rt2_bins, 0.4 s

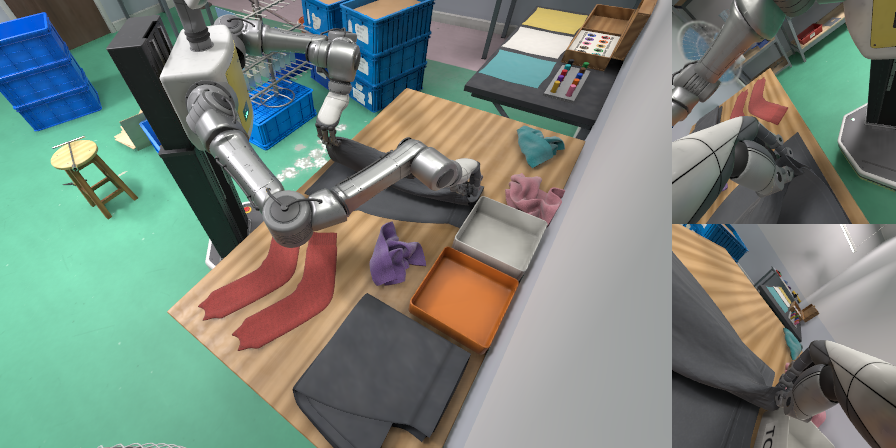R 751 -417 887, 36 -6 -93, 66 72 21, 0, tips 19 50 131, 22 65 137, 6 60 136, -11 53 131. L 401 -183 942, 11 15 -98, 60 78 18, 0, tips 19 -50 132, 29 -62 136, 6 -61 136, -11 -55 132. Base. Camera 381 -1057 1601, 0 63 -78, 99 -9 -7

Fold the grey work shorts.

0 125 124 115 134 117 131 255 128 128 128 128 128 128 128 128 128 128 128 128 116 114 102 138 120 123 255 128 128 128 128 129 128 128 128 128 128 128 128 128 128 128
